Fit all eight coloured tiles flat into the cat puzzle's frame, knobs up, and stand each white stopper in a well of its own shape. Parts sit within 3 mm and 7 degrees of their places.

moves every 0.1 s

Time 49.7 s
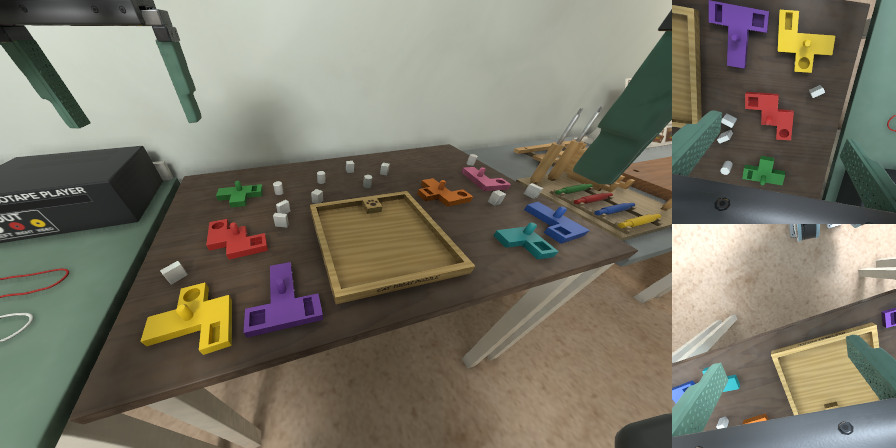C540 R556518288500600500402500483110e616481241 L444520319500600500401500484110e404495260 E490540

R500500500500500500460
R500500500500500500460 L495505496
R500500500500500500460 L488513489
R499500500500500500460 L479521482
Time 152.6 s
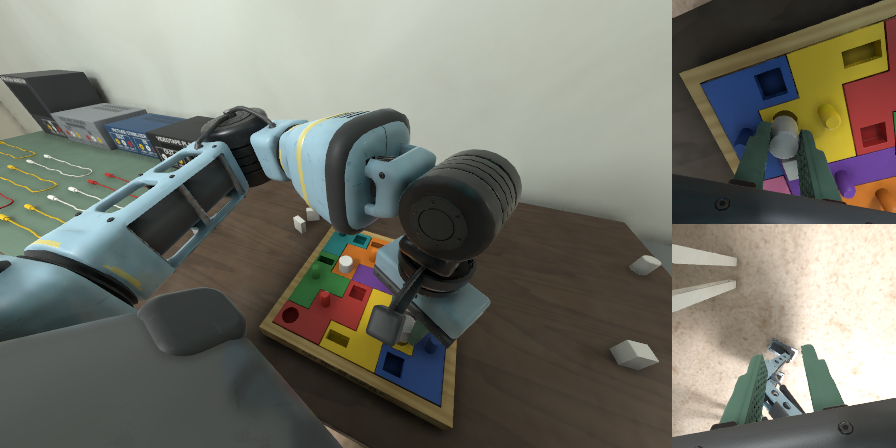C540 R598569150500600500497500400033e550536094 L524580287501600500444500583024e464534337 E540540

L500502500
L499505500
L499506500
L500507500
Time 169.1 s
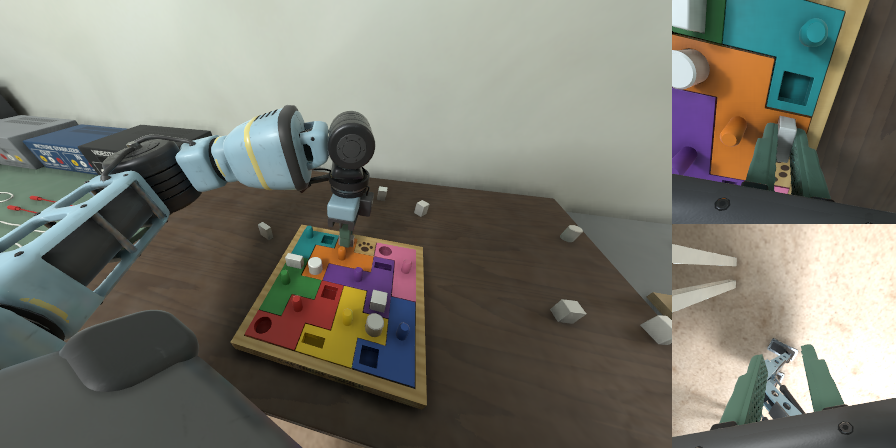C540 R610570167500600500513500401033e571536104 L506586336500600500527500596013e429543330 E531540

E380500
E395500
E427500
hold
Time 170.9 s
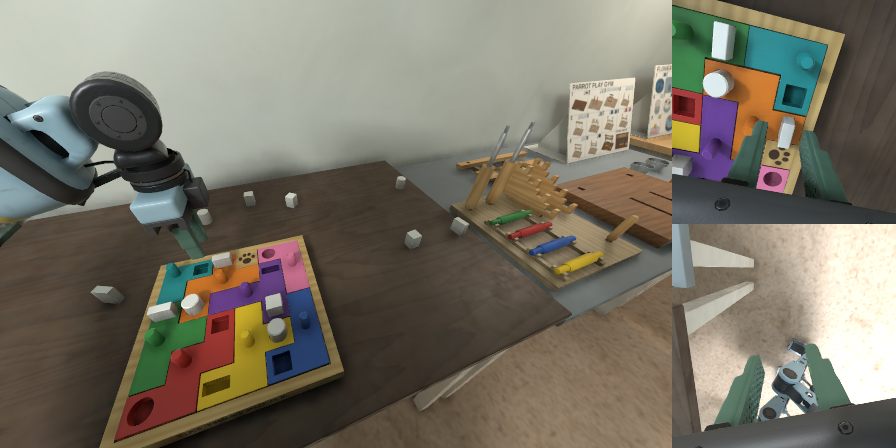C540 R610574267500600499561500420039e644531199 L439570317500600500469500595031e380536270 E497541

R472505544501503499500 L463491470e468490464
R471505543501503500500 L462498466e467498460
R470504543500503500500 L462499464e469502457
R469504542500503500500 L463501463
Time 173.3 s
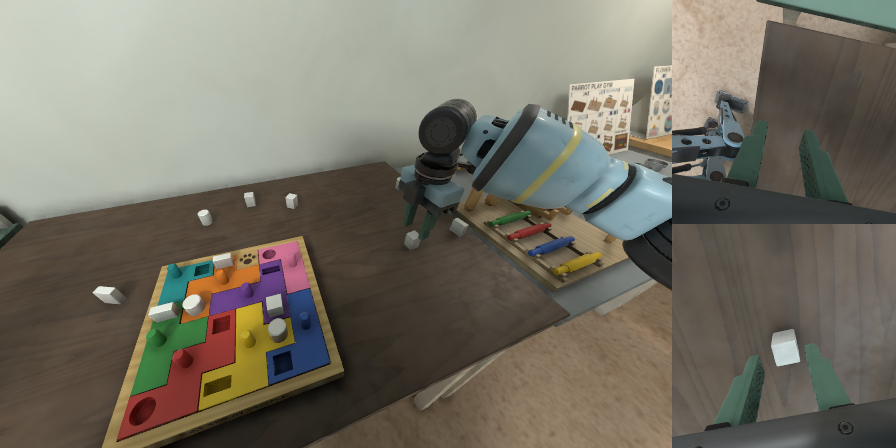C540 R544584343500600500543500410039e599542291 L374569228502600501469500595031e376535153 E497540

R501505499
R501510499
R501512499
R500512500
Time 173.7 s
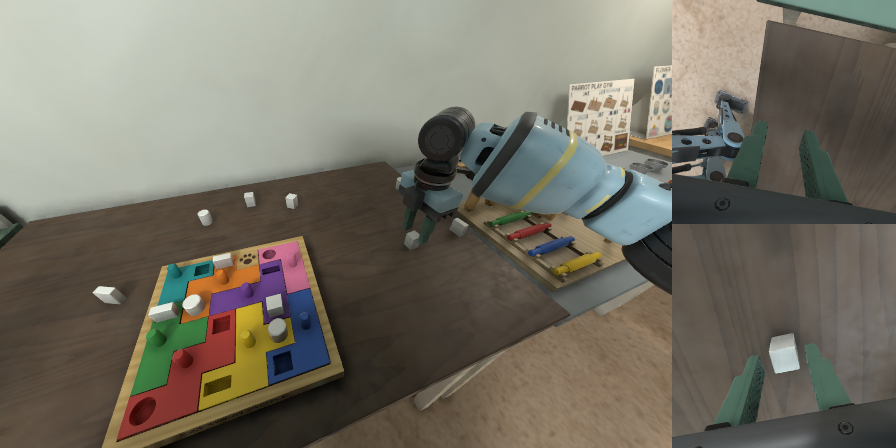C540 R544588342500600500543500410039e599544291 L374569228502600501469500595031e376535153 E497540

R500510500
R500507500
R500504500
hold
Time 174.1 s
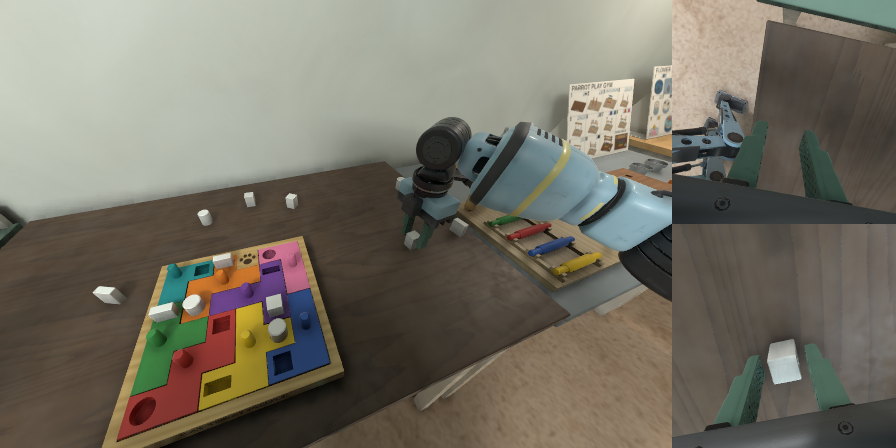C540 R544591342500600500543500410039e600546290 L374569228502600501469500595031e376535153 E497540

hold
R500500500500500500461
hold
hold
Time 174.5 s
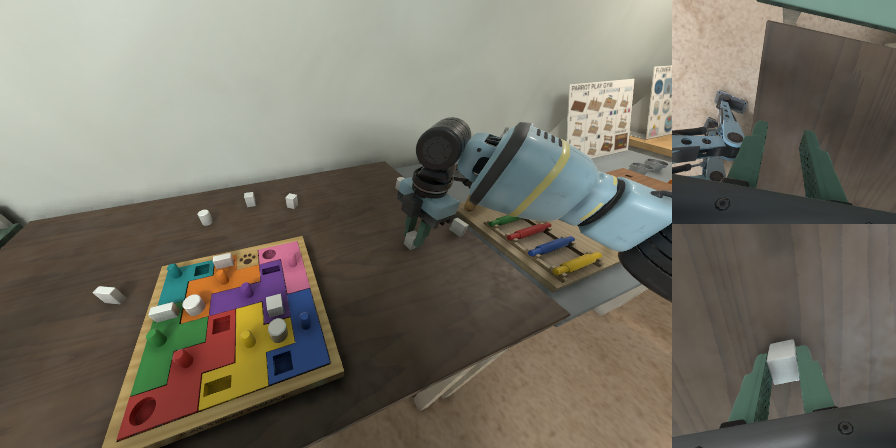C540 R544591342500600500543500410023e600546290 L374569228502600501469500595031e376535153 E497540

hold
hold
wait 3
R499488499500499500500
R497476496500498500500
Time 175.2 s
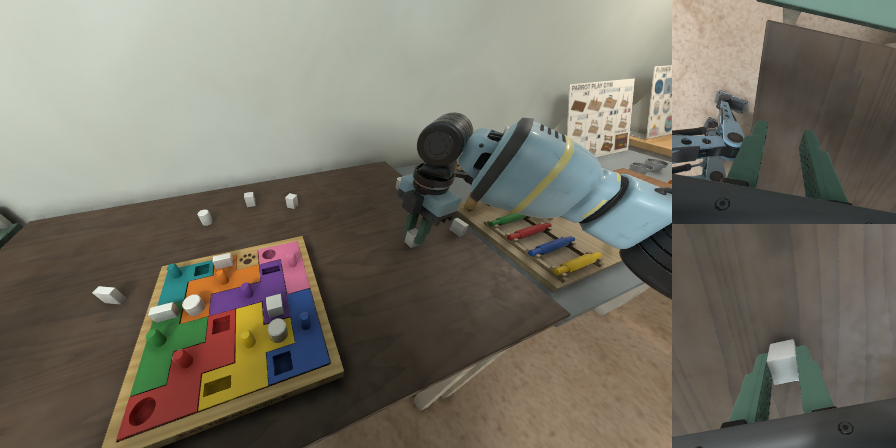C540 R544587342500600500544500410023e599545290 L374569228502600501469500595031e376535153 E497540

R489470489500493500500
R480470480500487499500
R472477471500481499500e492482503
R466484465500478500500e491481503
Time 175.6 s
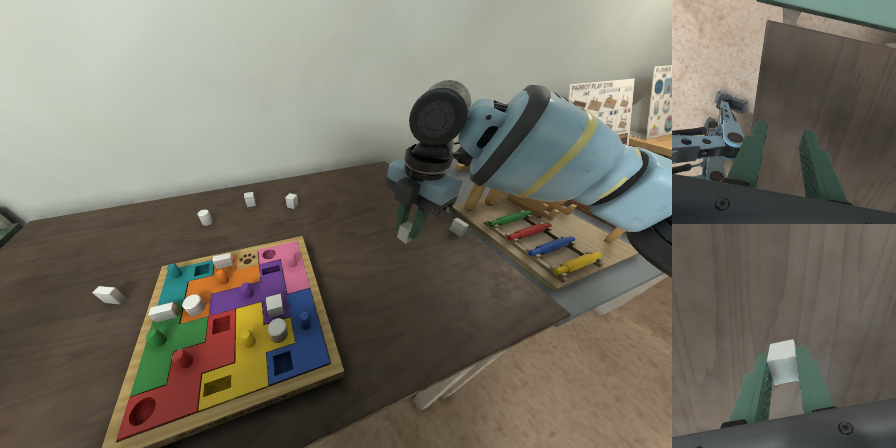C540 R534576332501600501563500422023e597538292 L374568228502600501469500595031e376535153 E497540

R463491463499476500500e488487504
R462496462499475500500
R462499462499475500500
R463500462499475500500
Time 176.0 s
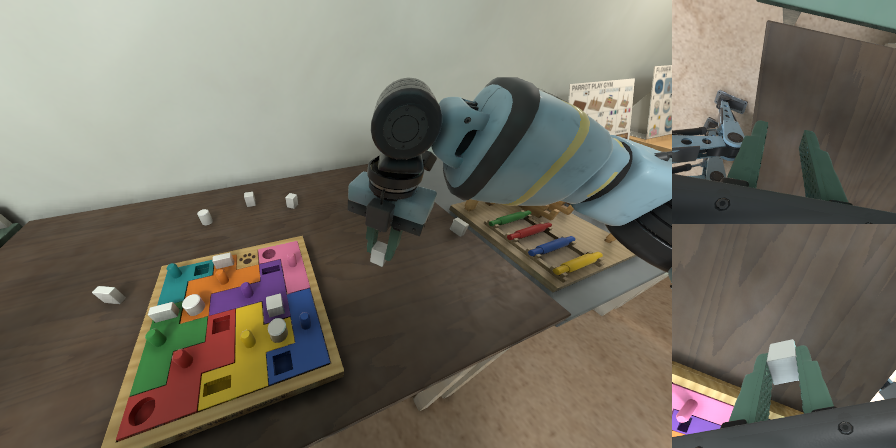C540 R517574316501600500587499451023e590535294 L374568228502600501469500595031e376535153 E497540

R462500462500475500500e476490506
R461500462500475501500e472484505
R461501462499475501500e469488505
R462502462499476500500e465498506
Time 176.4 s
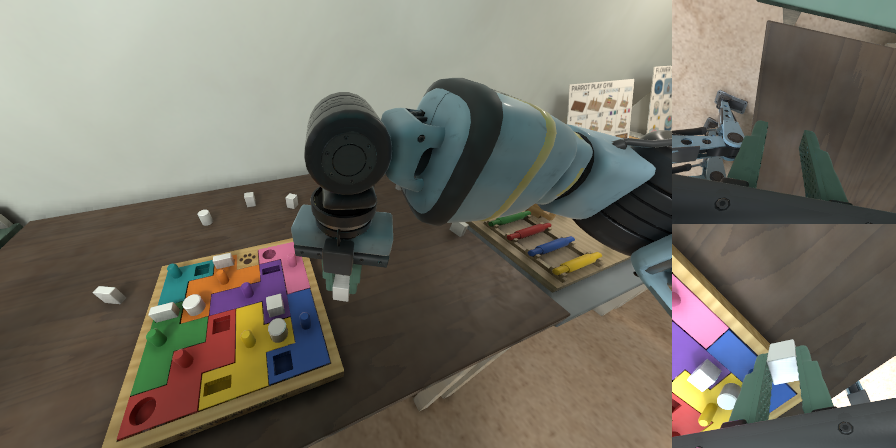C540 R499574299500600500599500488023e577530297 L374568228501600501469500595031e376535153 E497540

R463503462500476500500e462500505 Le500500500
R464504463500476500500e462502503
R467507467500478501500e465503501
R473513473499482500500e470506500
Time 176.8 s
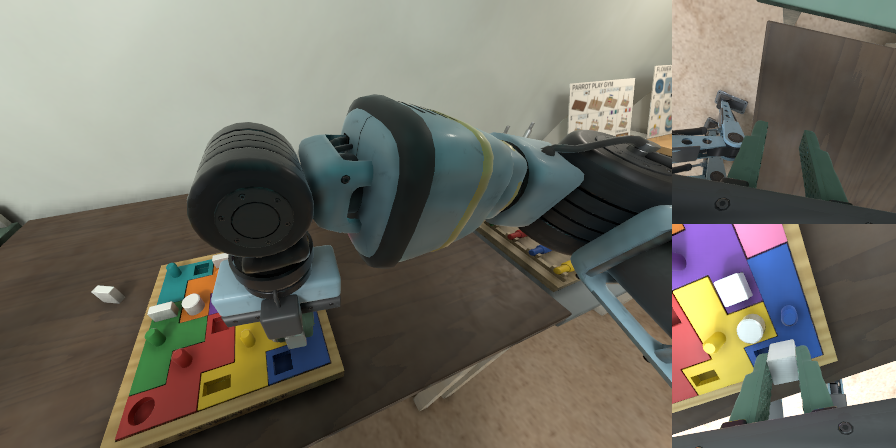C540 R484576283500600500597500522023e561531298 L374568228502600501469500595031e376535153 E497540

R483514483500488500500
R492516492500494500500
R497510497 L500500500
hold
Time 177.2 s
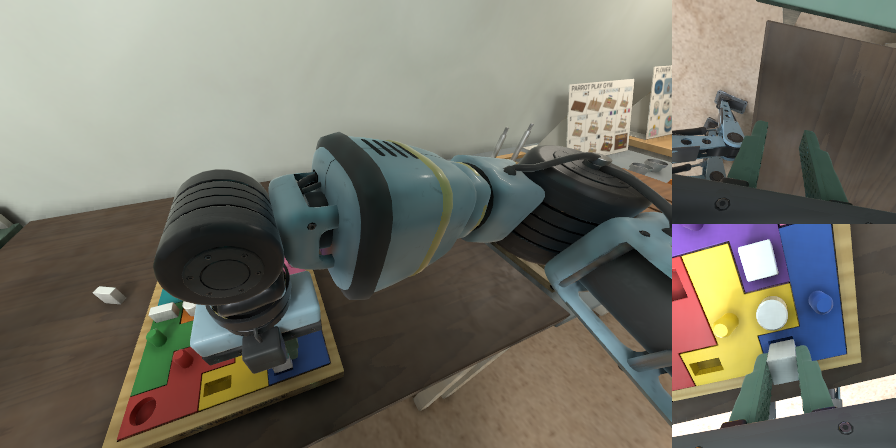C540 R480582280500600500595500530023e555534298 L374569228502600501469500595031e376535153 E497540

hold
hold
R500501500
R500503500499499500500
R500505500
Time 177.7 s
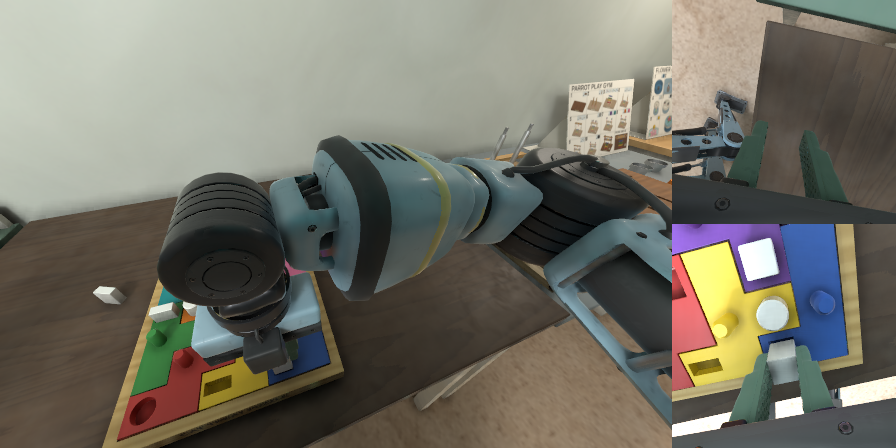C540 R480583280500600499595500531023e555535298 L374569228502600501469500595031e376535153 E497540

R500507500
R500508500
R500509500
R500506500
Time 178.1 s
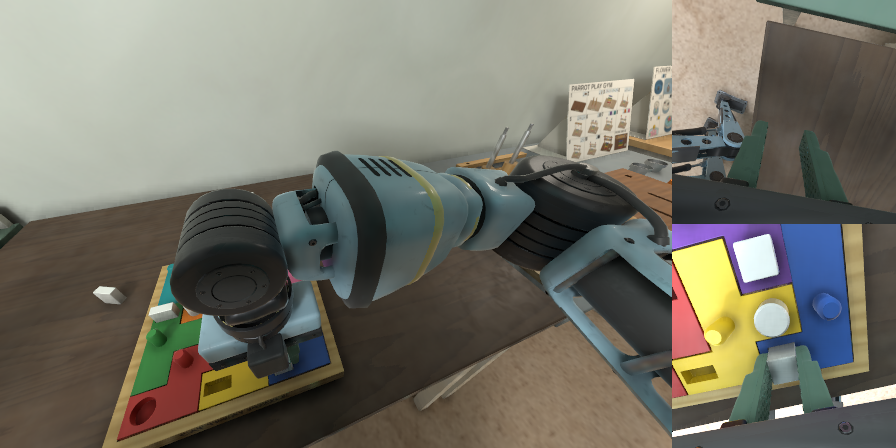C540 R480586280500600499595500531023e555537298 L374569228502600501469500595031e376535153 E497540

hold
hold
R500501500500500500512
hold
hold
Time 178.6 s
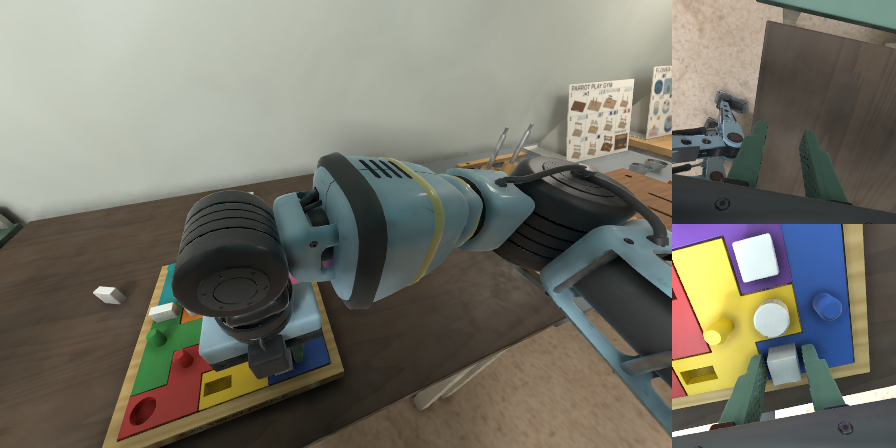C540 R480587280500600499595500531034e555537298 L374569228502600501469500595031e376535153 E497540

hold
R500494500
R500482500
R502474504500502500500
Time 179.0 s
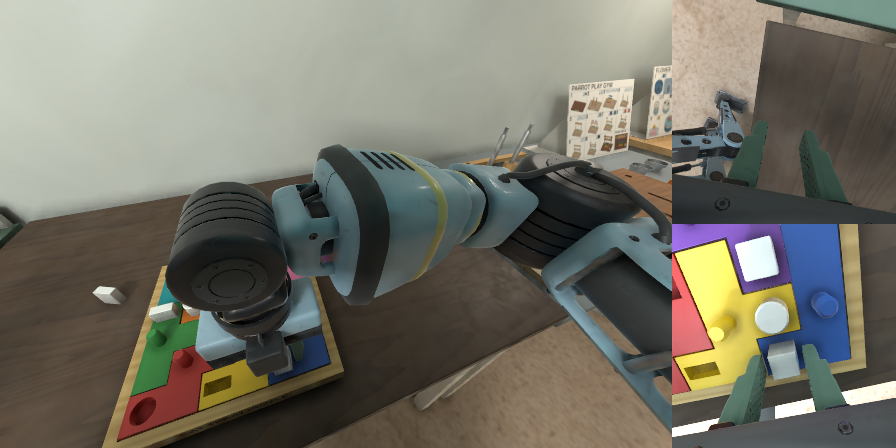C540 R480585280500600499595500531035e555535298 L374569228502600501469500595031e376535153 E497540

R507474510500505500500
R514479520500509500506
R521486531500513500500e526492500
R526492539500516500500e529493499
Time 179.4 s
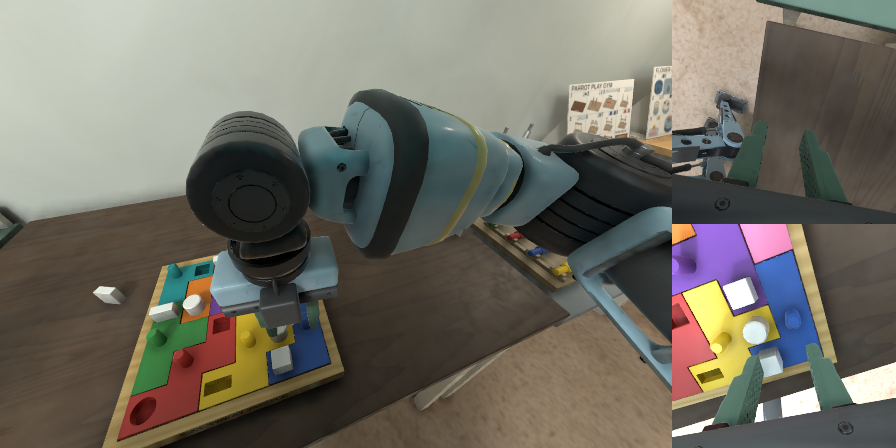C540 R486574289500600499598501518041e562531298 L374569228502600501469500595031e376535153 E497540

R528497542500517500500
R529499543500518500500
R530501543500518500500
R529500543501518500500
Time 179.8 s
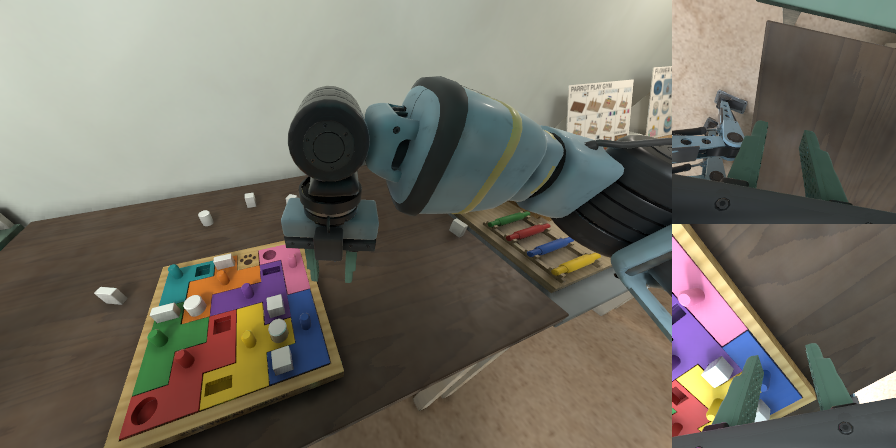C540 R499574307499600499600500491041e575532298 L374569228502600501469500595031e376536153 E497540

R529500543501518499500
R529500543500518499500
R529500542500518500500e514499497
R529500542501518500500e511496497
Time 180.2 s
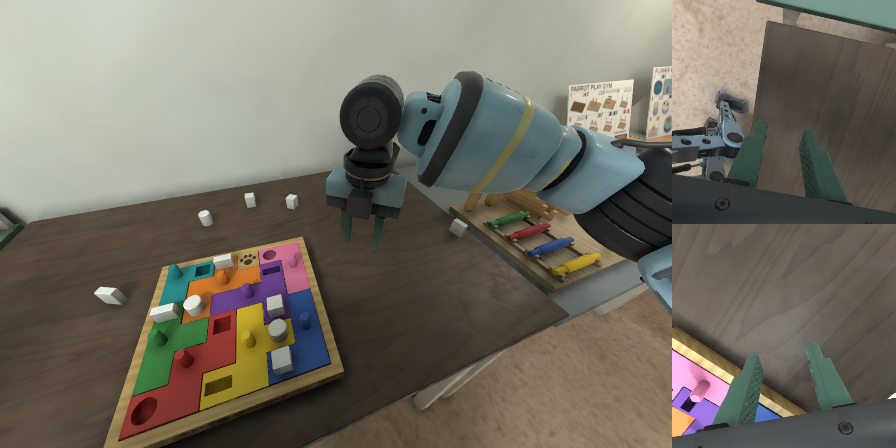C540 R511574324500600499595500467041e582532296 L374569228502600501469500595031e376536153 E497540

R529499543501518500500
R529499543501518500500
R529501543500518500500
R528500543501518500500
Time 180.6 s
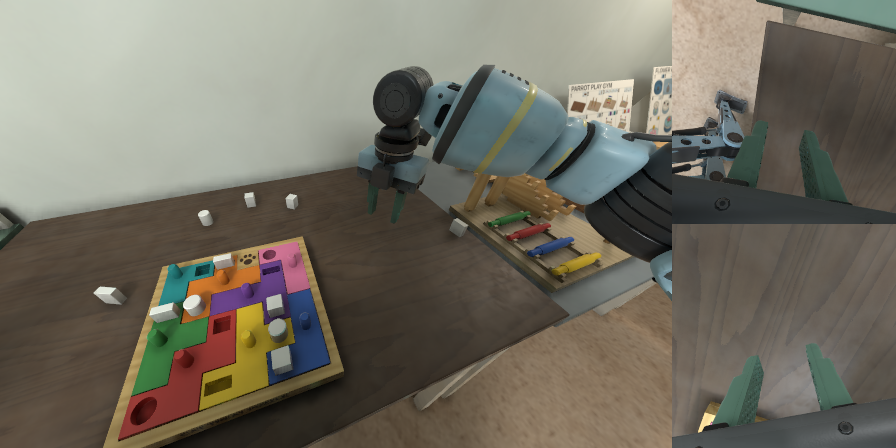C540 R526574345500600499580500440041e583532296 L374569228502600501469500595031e376535153 E497540

R528501543501518500500
R526503540501517500500
R523505537501516500500
R518506530501512500500
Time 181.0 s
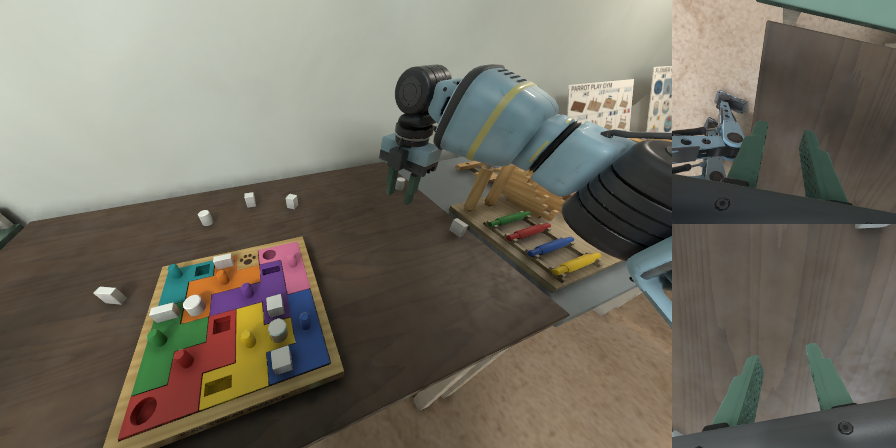C540 R538575363500600499561500421041e577533297 L374569228501600501469500595031e376535153 E497540

R512508520501508499500
R506507511501505499500
R502504505
hold
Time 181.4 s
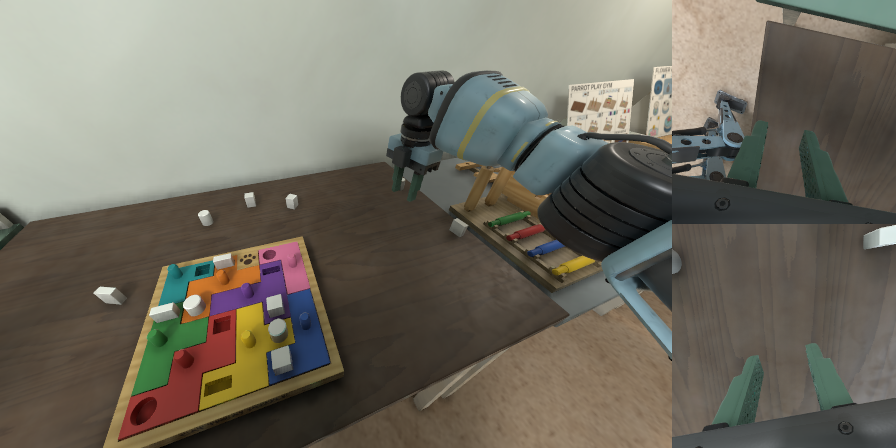C540 R542578368500600500554500416041e572533298 L374569228502600501469500595031e376535153 E497540

hold
hold
B500500503
B501500511
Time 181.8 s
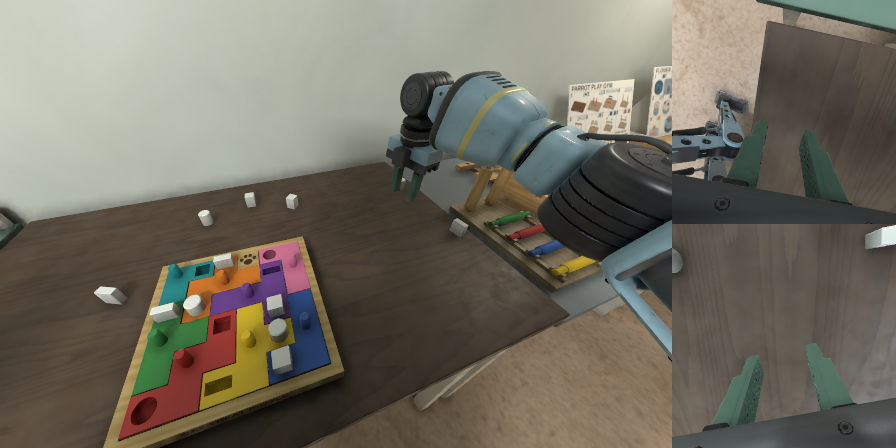C540 R542578368501600500554500416041e572534298 L374569228502600501469500595031e376535153 E497540

B502500524
B504500536
B505499547
B506499556
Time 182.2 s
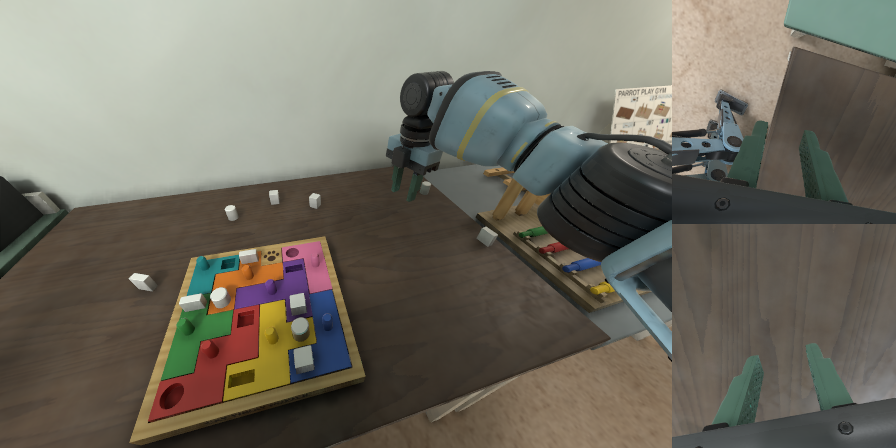C540 R542578368501600500555500416041e572534298 L374569228502600501469500595031e376535153 E497540

B506499564
B506499569
B507499573
B508499576
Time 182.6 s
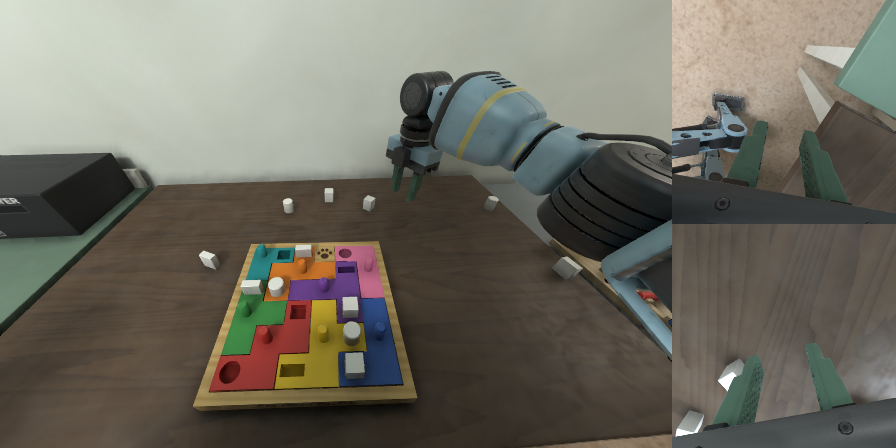C540 R542578368501600500555500416041e572534298 L374569228502600501469499595031e376535153 E497540

B507499575
B507499572
B507500568
B506500562
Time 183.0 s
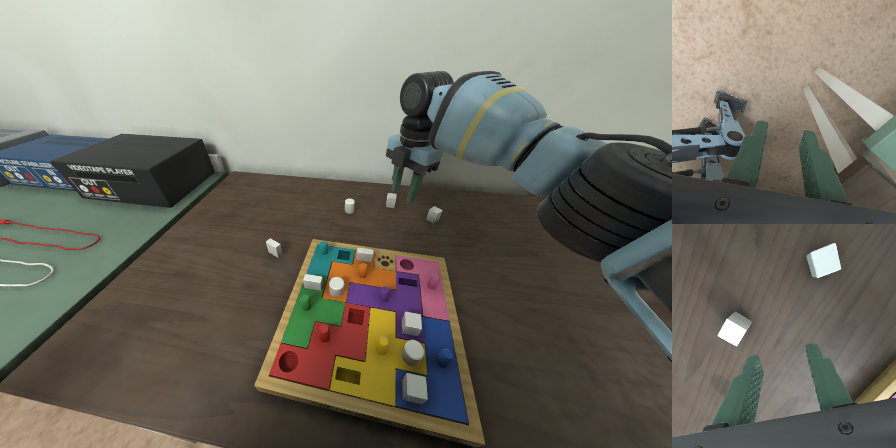C540 R542578368501600500555500416041e572534298 L374569228502600501469499595031e376535153 E497540

B505499553
B504499543
B503499532
B502500520
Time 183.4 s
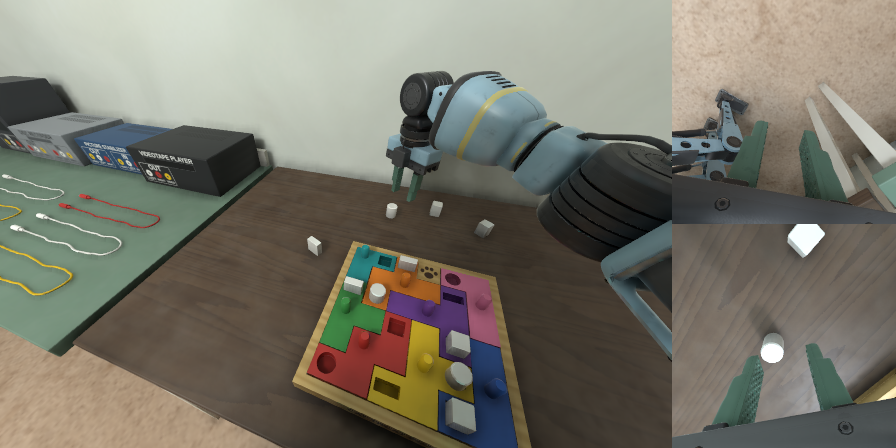C540 R542578368501600500554500416041e572533298 L374569228502600501469499595031e376535153 E497540

hold
hold
hold
hold
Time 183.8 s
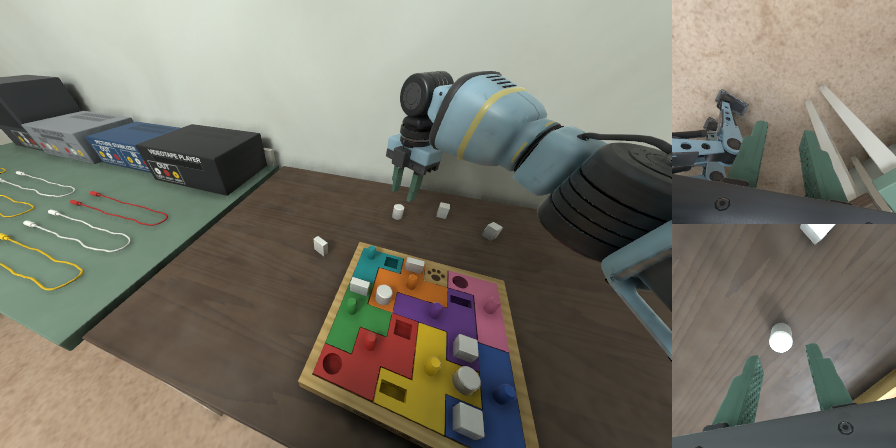C540 R542578368501600500554500416041e572533298 L374569228502600501469500595031e376535153 E497540

hold
R500507501
R499514502
R499519502
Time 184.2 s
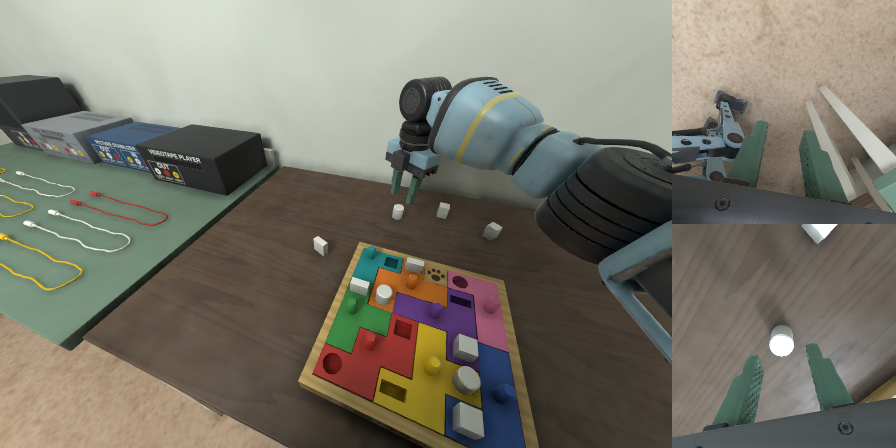C540 R542581369501600500554500416041e572535298 L374569228502600501469500595031e376535153 E497540

R499520502
R500519501
R500517501
R500513501
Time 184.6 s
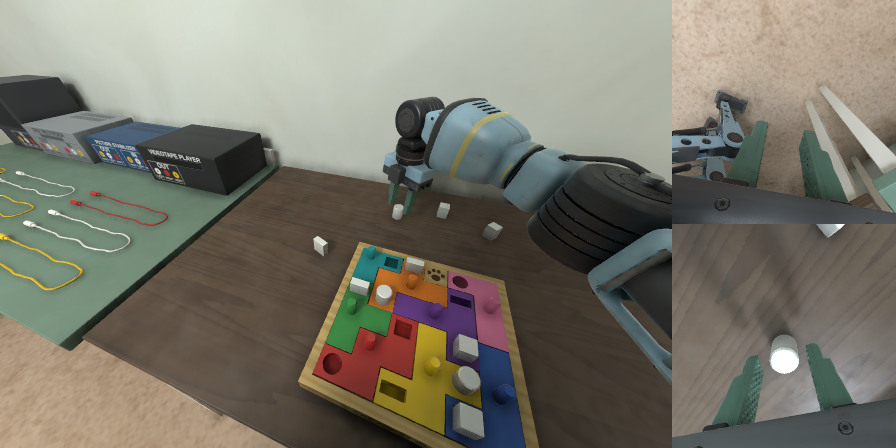C540 R542589369501600500555500416041e572540299 L374569228502600501469500595031e376535153 E497540

R500509500
R500504500
hold
hold
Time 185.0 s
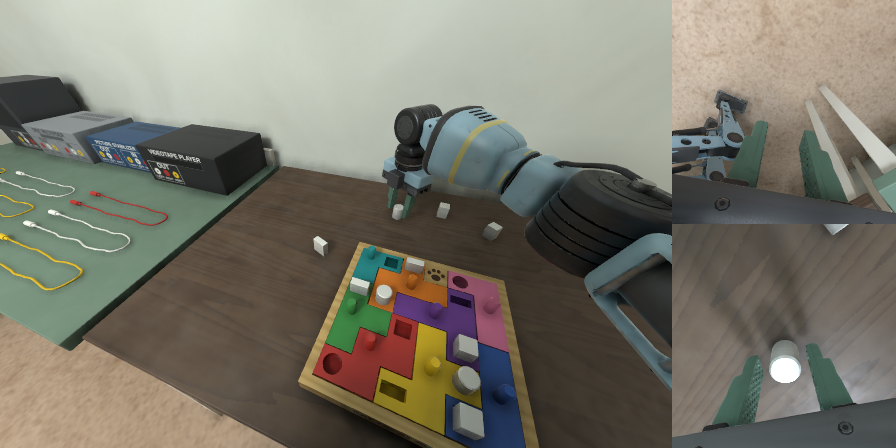C540 R542592369501600500555500416041e572541299 L374569228502600501469500595031e376535153 E497540

R500500499500500500460
hold
hold
hold
